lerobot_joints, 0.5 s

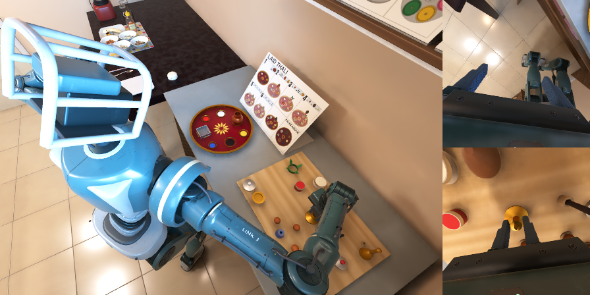R joints 72 99 -89 93 92 -73 26, 309 -587 48, 1 0 -100, -53 -85 0, 27. L joints 110 91 -80 140 -67 109 -128, 247 329 238, 0 0 -100, 0 -100 0, 110. Torso joints 338. Base. Camera -77 -417 848, 48 31 -82, 53 -85 -1
{"right_j1.pos": 71.8, "right_j2.pos": 99.0, "right_j3.pos": -88.7, "right_j4.pos": 93.5, "right_j5.pos": 91.9, "right_j6.pos": -72.6, "right_j7.pos": 26.0, "right_grip.pos": 24, "left_j1.pos": 109.7, "left_j2.pos": 91.4, "left_j3.pos": -80.0, "left_j4.pos": 139.6, "left_j5.pos": -66.8, "left_j6.pos": 109.1, "left_j7.pos": -127.7, "left_grip.pos": 100, "t1.pos": 337.9, "forward.pos": 0.0, "left.pos": 0.0, "turn_left.pos": 0.0}

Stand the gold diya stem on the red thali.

{"right_j1.pos": 72.7, "right_j2.pos": 99.9, "right_j3.pos": -86.3, "right_j4.pos": 95.4, "right_j5.pos": 91.7, "right_j6.pos": -75.9, "right_j7.pos": 27.2, "right_grip.pos": 10, "left_j1.pos": 109.7, "left_j2.pos": 91.5, "left_j3.pos": -80.0, "left_j4.pos": 139.7, "left_j5.pos": -66.8, "left_j6.pos": 109.1, "left_j7.pos": -127.9, "left_grip.pos": 100, "t1.pos": 337.9, "forward.pos": -0.1, "left.pos": -0.1, "turn_left.pos": 0.0}
